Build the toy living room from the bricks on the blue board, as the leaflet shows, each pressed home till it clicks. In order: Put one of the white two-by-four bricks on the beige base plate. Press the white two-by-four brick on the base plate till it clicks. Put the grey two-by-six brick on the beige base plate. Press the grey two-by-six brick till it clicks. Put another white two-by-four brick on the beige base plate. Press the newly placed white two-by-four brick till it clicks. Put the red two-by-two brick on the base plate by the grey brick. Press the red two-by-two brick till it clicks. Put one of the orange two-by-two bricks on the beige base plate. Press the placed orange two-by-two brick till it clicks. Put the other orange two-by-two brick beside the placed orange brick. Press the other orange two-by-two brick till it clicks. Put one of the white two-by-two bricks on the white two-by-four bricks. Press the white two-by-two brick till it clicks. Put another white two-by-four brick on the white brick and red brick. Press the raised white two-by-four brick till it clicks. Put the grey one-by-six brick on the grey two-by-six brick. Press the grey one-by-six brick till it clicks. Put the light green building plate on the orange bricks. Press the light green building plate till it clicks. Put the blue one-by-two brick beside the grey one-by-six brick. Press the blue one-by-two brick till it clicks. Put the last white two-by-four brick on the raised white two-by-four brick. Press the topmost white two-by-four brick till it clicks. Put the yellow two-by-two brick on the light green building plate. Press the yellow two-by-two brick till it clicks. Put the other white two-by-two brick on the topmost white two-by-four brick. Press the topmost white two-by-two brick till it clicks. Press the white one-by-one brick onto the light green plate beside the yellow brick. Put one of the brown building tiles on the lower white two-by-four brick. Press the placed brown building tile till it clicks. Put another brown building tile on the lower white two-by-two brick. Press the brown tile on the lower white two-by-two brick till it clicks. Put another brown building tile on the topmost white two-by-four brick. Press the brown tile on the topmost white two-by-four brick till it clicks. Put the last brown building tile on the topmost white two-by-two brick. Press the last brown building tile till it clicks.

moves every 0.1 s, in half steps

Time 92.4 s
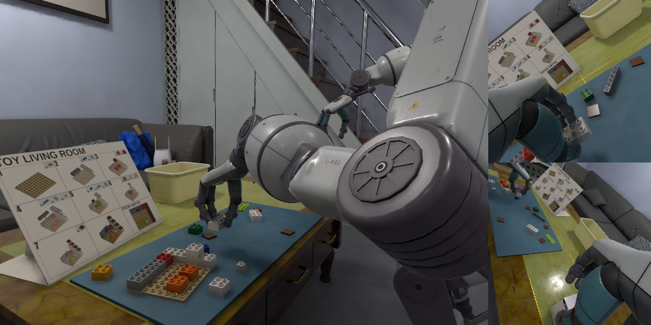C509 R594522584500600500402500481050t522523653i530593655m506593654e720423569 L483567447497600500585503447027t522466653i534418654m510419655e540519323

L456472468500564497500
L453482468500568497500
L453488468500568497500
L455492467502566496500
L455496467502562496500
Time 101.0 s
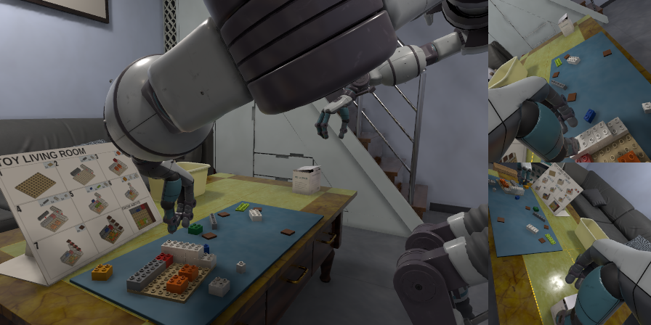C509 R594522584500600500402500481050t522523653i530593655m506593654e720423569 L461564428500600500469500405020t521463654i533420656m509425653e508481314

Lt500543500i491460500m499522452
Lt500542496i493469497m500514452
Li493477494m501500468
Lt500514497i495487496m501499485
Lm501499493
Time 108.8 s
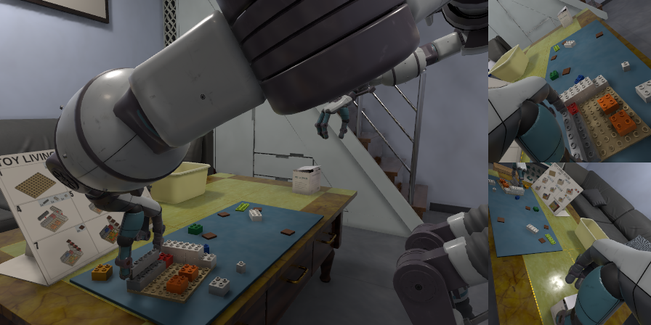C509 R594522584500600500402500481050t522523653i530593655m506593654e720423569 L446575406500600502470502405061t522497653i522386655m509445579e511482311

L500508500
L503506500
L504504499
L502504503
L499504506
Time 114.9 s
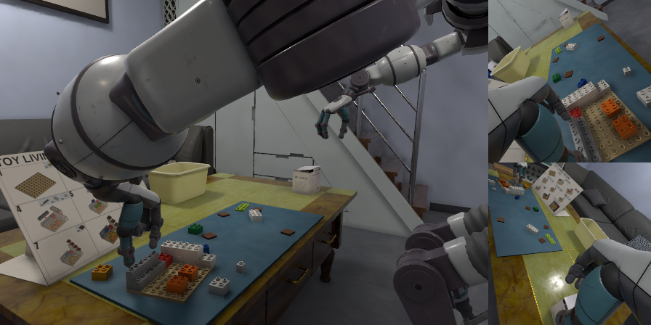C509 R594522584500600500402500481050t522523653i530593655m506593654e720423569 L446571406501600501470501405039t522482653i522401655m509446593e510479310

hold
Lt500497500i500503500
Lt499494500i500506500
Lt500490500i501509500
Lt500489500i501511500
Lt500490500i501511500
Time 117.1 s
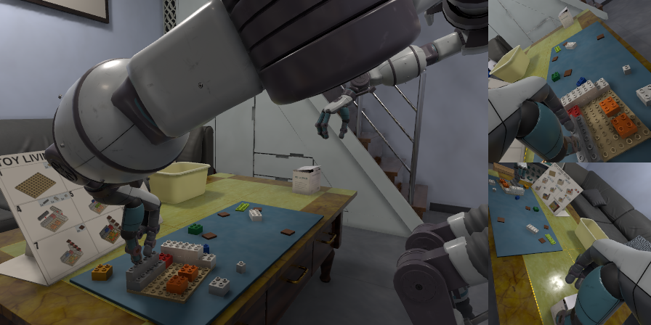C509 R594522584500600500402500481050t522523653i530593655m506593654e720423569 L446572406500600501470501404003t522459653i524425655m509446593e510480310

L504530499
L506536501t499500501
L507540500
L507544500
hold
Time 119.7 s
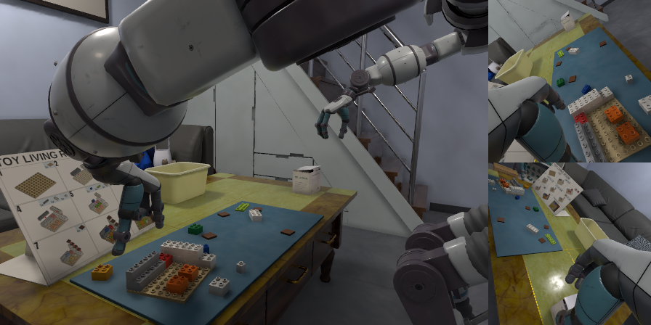C509 R594522584500600500402500481050t522523653i530593655m506593654e720423569 L446562406500600500470500405084t522513652i521372653m509445593e509474307

L504500509500498500500t499496501i500504501
L511502527500490500500t499491501i500508501
L523504553500482500500t500488501i500510501
L534504577500472500500t500488500i500508499
L544504597500466500500t500489500i500506499
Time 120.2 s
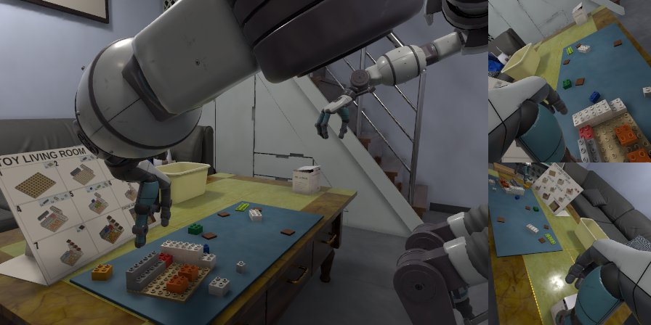C509 R594522584500600500402500481050t522523653i530593655m506593654e720423569 L451563418500600500485500401064t521500653i521386655m509445593e509476309

L550504608501462502500t500489500i500507499
L550504612501460502500t500490500i500508500e492526526
L550504612501458502500t500490495i500510497
L550504612501458502500t501489488i501510491
L552506614501460502500t502490485i502510486
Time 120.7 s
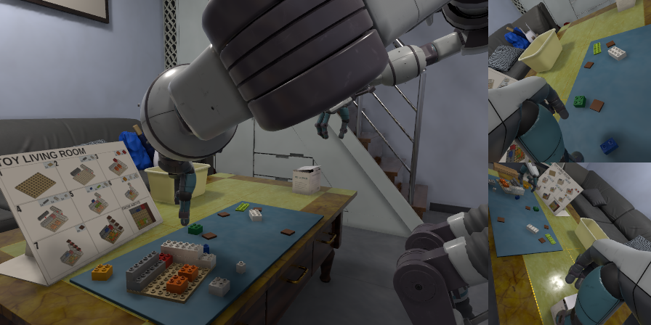C509 R594522584500600500402500481050t522523653i530593655m506593654e720423569 L464564446501600499520499402039t522482646i522401649m509445593e508485317

L550504612501460502500t502494487i503509484
L550506612501458502500t502495490i503509489
L550506612501458502500t501494494i501504494
L552506614501460502500t500499498i500499500
L549504614500460503500t500497499i500501499m500500499
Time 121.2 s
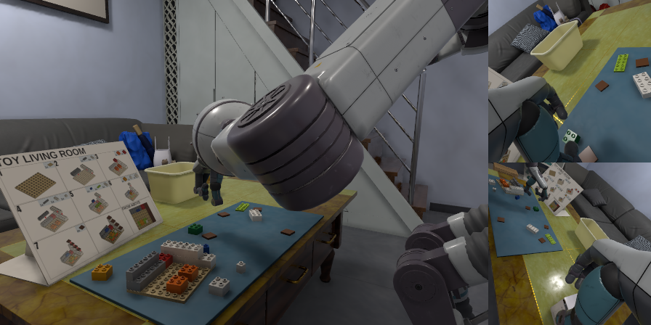C509 R594522584500600500402500481050t522523653i530593655m506593654e720423569 L476565475502600500552500415027t524475634i525408636m509445593e512507337

L549506614500458503500t499502500i500502500m500501500
L550506612500458503500t500498499m500500501
L552506614500458503500i500503500m499500500e547572635
L552506614498460504500t501497499i501504499m500500497e547560640
L552506614498460504500t501500500i500500499m500500499e550552645
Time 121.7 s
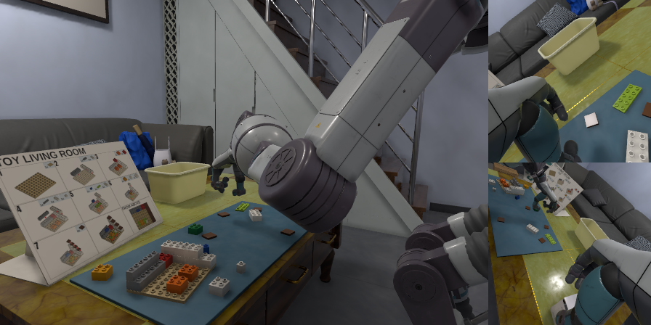C509 R594522584500600500402500481050t522523653i530593655m506593654e720423569 L488567503501600501579500439023t524473633i525413635m508446591e523527369

L551510610497460502500t500500501i500498500m500500501e553542643
L547512605498460501500t500500501m500500502e555530639
L542516591498466501500e551520620
L536518573500474503500e543512593
L525520556500480503500
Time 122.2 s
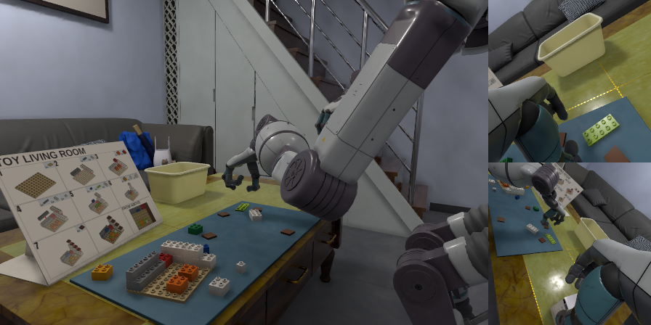C509 R594522584500600500402500481050t522523653i530593655m506593654e720423569 L498570526501600500593500464024t525472634i525411635m508446593e535534401

L521524544500484503500
L516530531498488501500
L509536518
L503530508
L501516502
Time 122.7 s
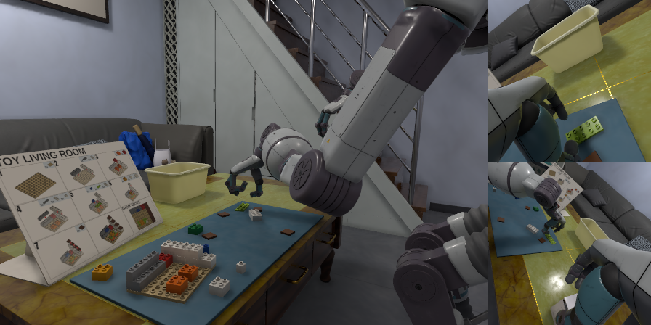C509 R594522584500600500402500481050t522523653i530593655m506593654e720423569 L501577532500600500596500471024t525472634i525411635m508446593e541535410

L500504500
hold
hold
L499492498
L498486497
L498494497
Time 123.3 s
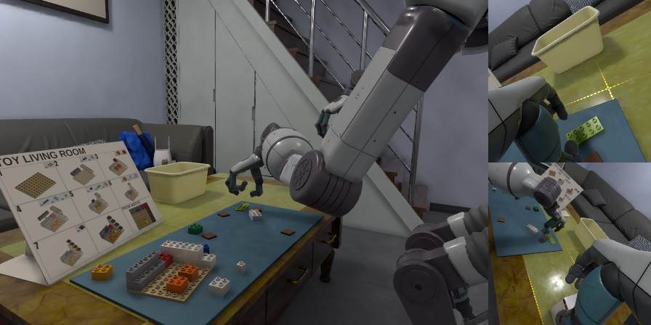C509 R594522584500600500402500481050t522523653i530593655m506593654e720423569 L500576532500600500596500471024t525472634i525411635m508446593e540535409

L499510498
hold
L500506500
hold
hold
L496516505e497498502
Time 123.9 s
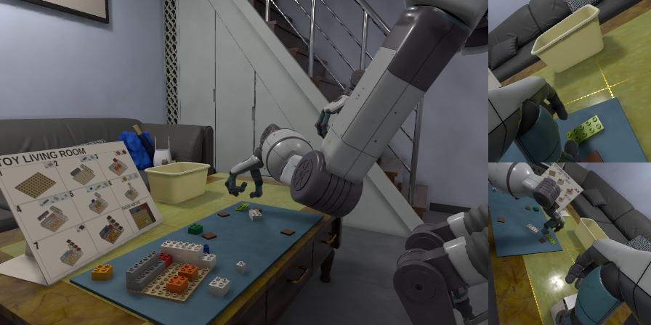C509 R594522584500600500402500481050t522523653i530593655m506593654e720423569 L500577532500600500596500471024t525472634i525411635m508446593e541535409

L493534510e499498508
L492544513e503498510
L494542512e506500508
L498534507e506502505
L500526503t500499499i500502500e506502501
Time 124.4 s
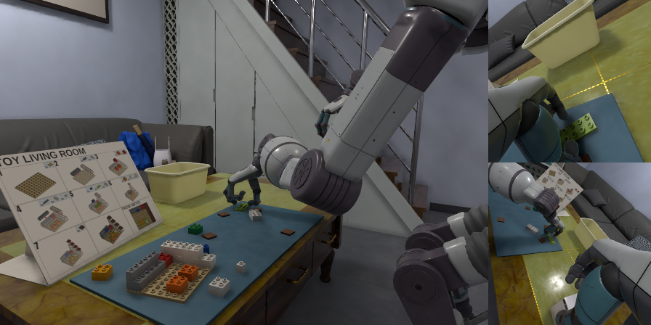C509 R594522584500600500402500481050t522523653i530593655m506593654e720423569 L499587534500600499596500471024t525472634i525411635m508446593e541535411

L500518500t500498499m500500499e504502499
L500512500t500496499i500503499m500500497e502502499
Lt499497500i500502500m500499500
Lt500496501i501504501m500500501
Li501504501
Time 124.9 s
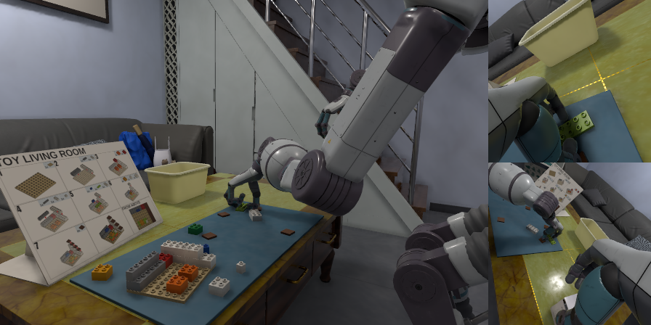C509 R594522584500600500402500481050t522523653i530593655m506593654e720423569 L499589534500600500596500471019t524469633i525414635m508445592e542535411

Li500505500
Lt500497500i500505500
Li500505500
Lt500497500i501505500
Lt500500499i500501499
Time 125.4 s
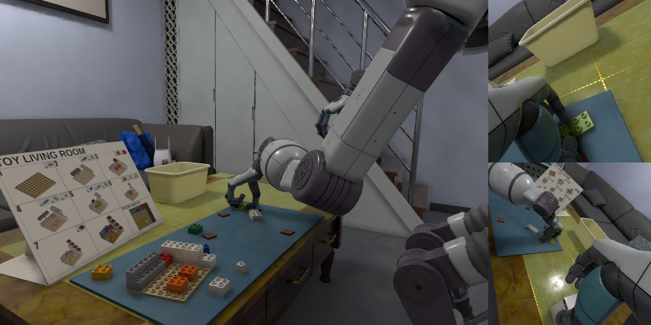C509 R594522584500600500402500481050t522523653i530593655m506593654e720423569 L499589534500600500596500471013t524467634i526420636m508446593e542535411

Lt500498498i500503498m500500497
Lm500501496
L500498500t500496499i500504499
L500492500i501505499m500500496
L500480500
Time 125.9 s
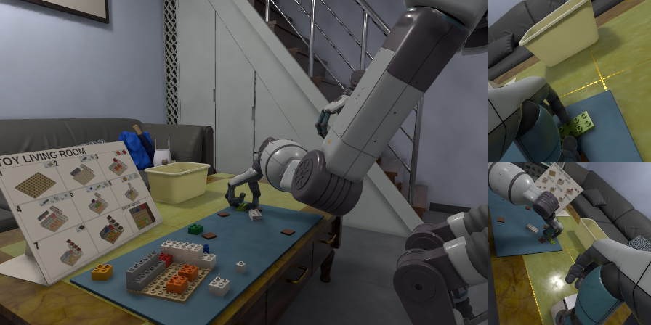C509 R594522584500600500402500481050t522523653i530593655m506593654e720423569 L499588534500600500596500471013t524466633i526420635m508446589e542535411

L499468498t500495498i501506498m500500496
L499458496t500494498i501507497m500500496
L497458490500498500500
L497462482t501493497i501508497m500500496
L493468475e485498477
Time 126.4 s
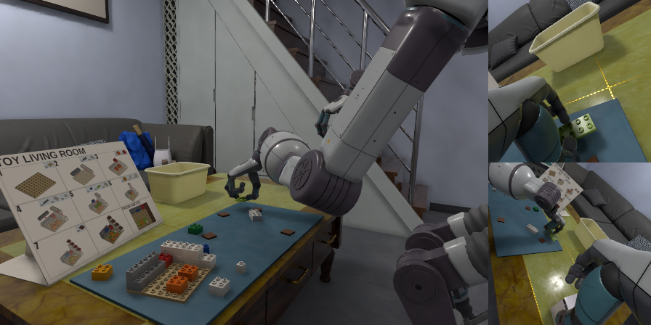C509 R594522584500600500402500481050t522523653i530593655m506593654e720423569 L498579532500600500596500471013t524466634i526420636m508446583e541535410

L493472468m500499497
L490476460
L486480442502500499500
L479480423m500499498
L472484398e482502401
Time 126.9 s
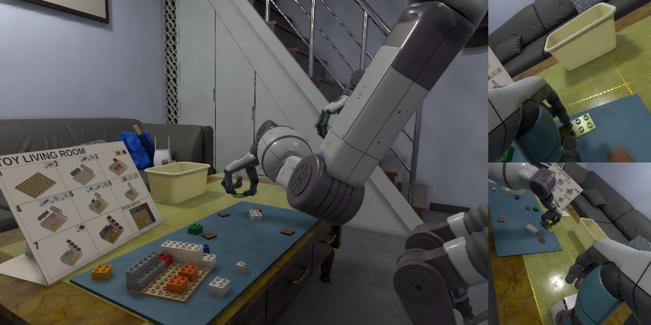C509 R594522584500600500402500481050t522523653i530593655m506593654e720423569 L495573520500600501596501471013t525466634i526420636m508445580e538536397

L471488379e480498382
L468494369502502499500e483492369
L467498367e489488367
L467500367e492480368
L468500366500500497500e495474368
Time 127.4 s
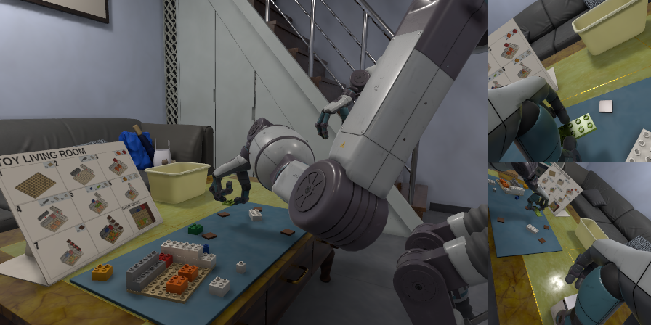C509 R594522584500600500402500481050t522523653i530593655m506593654e720423569 L488571487500600503595501470013t525466634i526420636m508444578e535534365

L467500367e497464367
L467500367502500499500e498456366
L467500367e499446367
L468500366502500499500e501438369
L467498367e503426372
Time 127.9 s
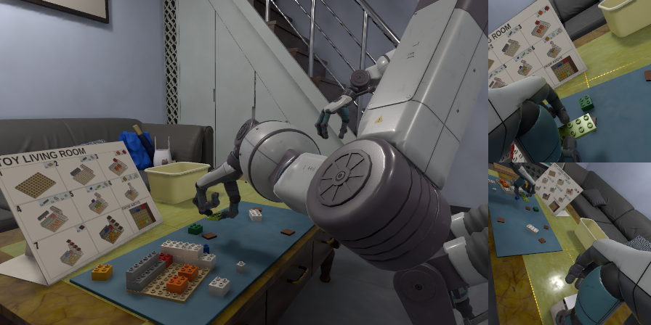C509 R594522584500600500402500481050t522523653i530593655m506593654e720423569 L480571454501600504595501470013t525466634i526420636m508444578e535522331

L468500369502500499500e504416376
L468500369502500499500e504406379
L469502367e503398385
L468502371502500499500
L470506382502500499500
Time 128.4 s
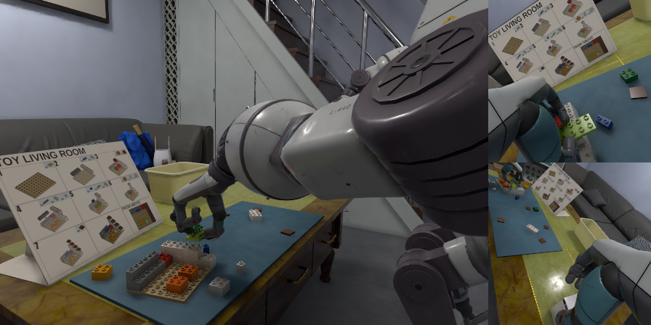C509 R594522584500600500402500481050t522523653i530593655m506593654e720423569 L472571420501600506595500470013t525466634i526420636m508444578e536498301

L477510404
L483514428
L485520444
L488526454e500466480
L494532469e503486490
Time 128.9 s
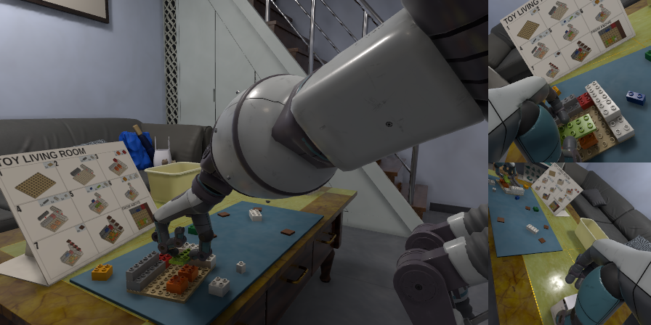C509 R594522584500600500402500481050t522523653i530593655m506593654e720423569 L468575402502600506595500470013t525466634i526420636m508444578e537483290

L497534482500500500500e509508498
L501526494
hold
hold
hold
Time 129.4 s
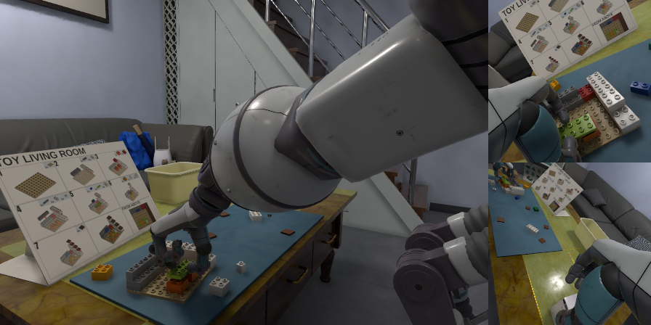C509 R594522584500600500402500481050t522523653i530593655m506593654e720423569 L468580400502600507595500470013t525466634i526420636m508444578e538484290

hold
L500502500508502497500
L498502501514502495500
L497502500516502495500
L499502498515502496500
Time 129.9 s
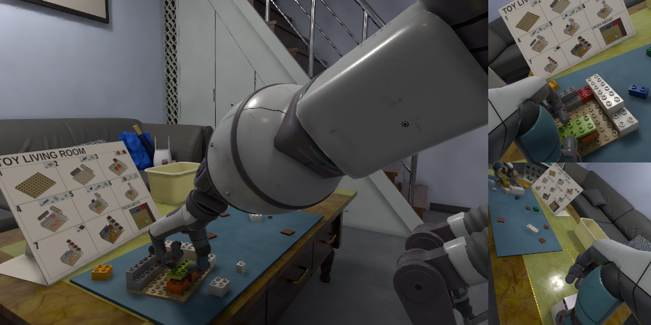C509 R594522584500600500402500481050t522523653i530593655m506593654e720423569 L468580400505599514595500469013t525466634i526420636m508444578e538482289

L499504498510502497500
L500506500
L500508500
L500510500
L500508503
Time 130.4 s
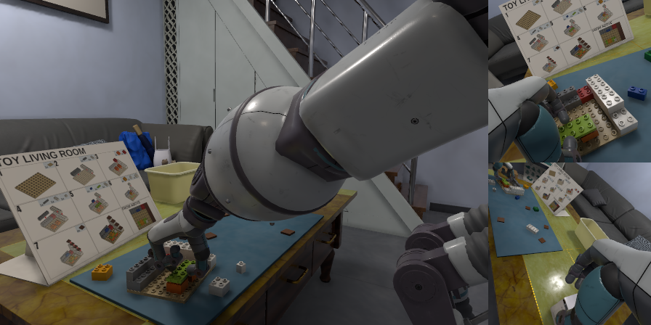C509 R594522584500600500402500481050t522523653i530593655m506593654e720423569 L468581400506598518595500468014t525466634i526420636m508444578e539482288

L501506504
L497506502
L494506499
L498506497
L501506494
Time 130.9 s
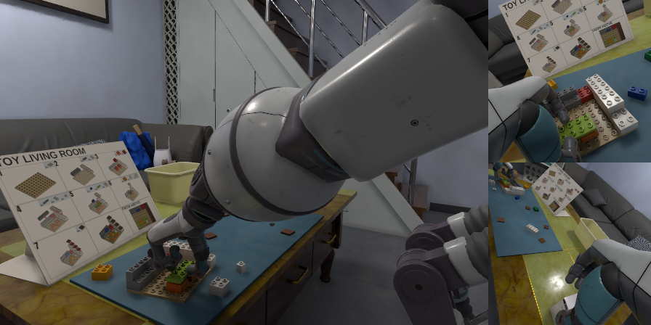C509 R594522584500600500402500481050t522523653i530593655m506593654e720423569 L467581400506598518595500468014t525466634i526420636m508444578e539482288

L505506496
L506506501t499495498i501506497
Lt500498499i501502499
L500504500t500501500i500501500
L500502500i500499500
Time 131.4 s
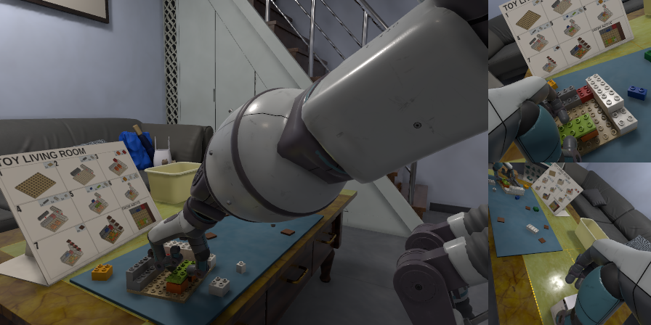C509 R594522584500600500402500481050t522523653i530593655m506593654e720423569 L468582400506598518595500468014t525466633i526420635m508444578e539482288

Lt500502500
L500500500t500502500i500498500
L500496500t500504500i499497500
L500484500t500504500i499493500m500501504
L500474500498500501500t499497500i500502500m500501515
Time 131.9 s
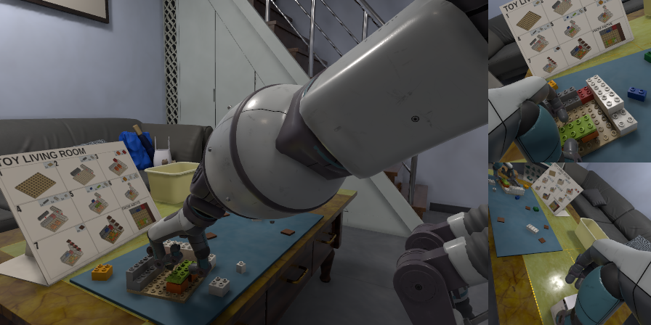C509 R594522584500600500402500481050t522523653i530593655m506593654e720423569 L468580400506598518595500468021t525471633i525415635m508445580e539481288

L502476503490498503500t499492500i501505500m500501514
L503488508479498506500t499489500i501508500
L504498509475498507500t500495500i501505500
L502502509476498508500t500499500i500505500
L502506506t500502500i500503500e496524518
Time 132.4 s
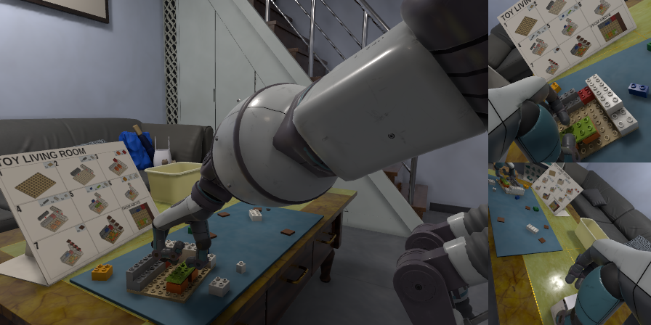C509 R594522584500600500402500481050t522523653i530593655m506593654e720423569 L468578401501600502595500470007t524462634i526424636m508446593e538485291

L502510503494500502500t500500499
L500512500t500497500
L502516499t500499499i500501499
L502516499t501498499i501504498m500500498
L502518499t501496498i501505498m500501496
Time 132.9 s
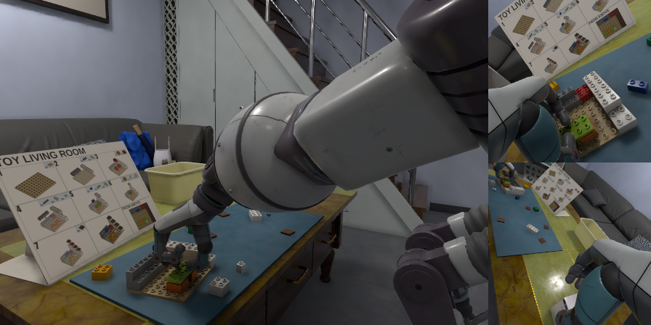C509 R594522584500600500402500481050t522523653i530593655m506593654e720423569 L468580401500600501595500470003t524460632i527427633m508446592e538488293

L504522499t501495498i501506498
L503526498m500500496
L505528496i500503500m500500496
L505532496t501498501m500500496
L503532498i499499503m500500496
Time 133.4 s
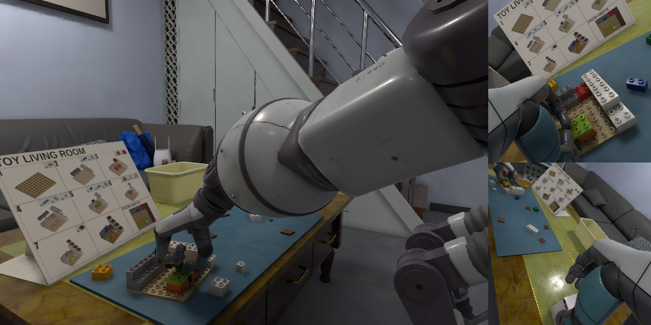C509 R595522584500600500402500481050t522523653i530593655m506593654e720423569 L468582402500600501595501470000t524457629i528432630m509446585e539489293

L505536496t500499502i499498503m500500496
Lt500500503m500500496
L505536496i499497504m500500496
Lm500499497
hold
Lm500498499
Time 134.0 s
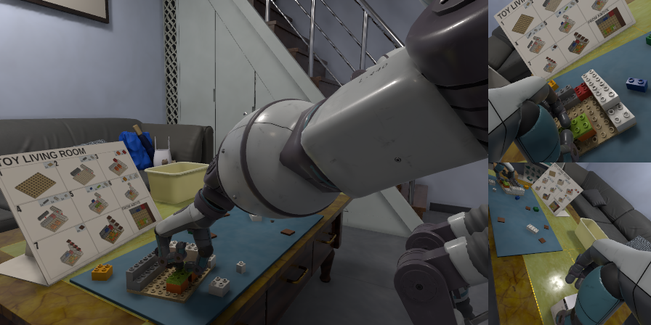C509 R595522584500600500402500481050t522523653i530593655m506593654e720423569 L468582402499600502595501470000t524456629i528432630m509445579e539490293

L503528498t500501503i499497504m500499500
L500510497t500502504i498495505m500501505
L499492498t500504504i498492505m500500507
L498476501497504500500m500502510
L499462508497518500500t500503502i499493503m500500506e470454490
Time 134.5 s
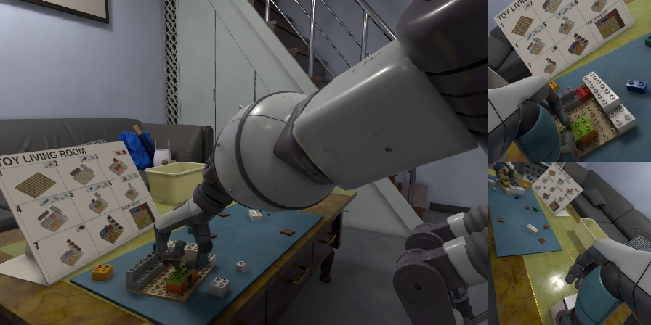C509 R594522584500600500402500481050t522523653i530593655m506593654e720423569 L468579402500600500595500468004t524460633i527424635m509446588e538488292

L500456520500538500500m500500503e452428489
L502460529500554500500t500502500i500498500m500500503
L503472533502562499500t500505500i499495500m500500504
L502482536502566499500t500509501i499492500
L502488536500566497500t500510501i498490500
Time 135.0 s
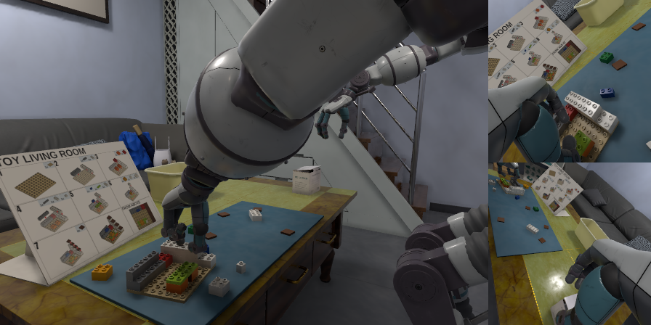C509 R594522584500600500402500481050t522523653i530593655m506593654e720423569 L469571409500600499568500427015t524466634i526417636m509446593e526471292

L501490534500562497500t500508501
L500490530503558498500t500505499
L502492529503556498500t500502499
L502494529502554499500
L501496532502556499500
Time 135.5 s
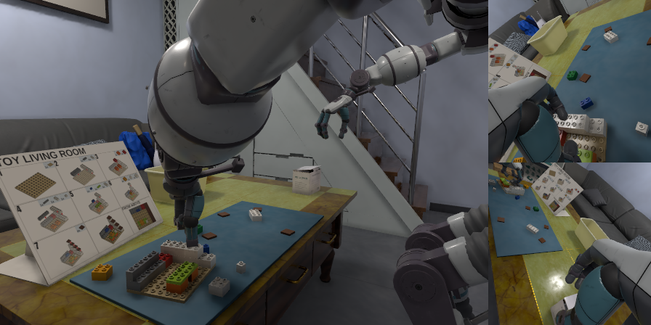C509 R594522584500600500402500481050t522523653i530593655m506593654e720423569 L469570417499600499525499403024t524472633i525411636m509446593e516466297

L501498532502560499500
L502498536502562499500
L503498538500564497500
L503498538500566497500
L502498536499566498500
